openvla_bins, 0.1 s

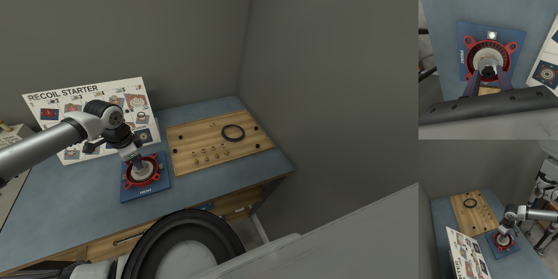R -265 83 541, -1 65 76, -63 -60 49, 36. Base. Camera 571, 0 -65 -76

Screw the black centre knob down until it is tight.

128 128 128 128 120 119 83 128 128 128
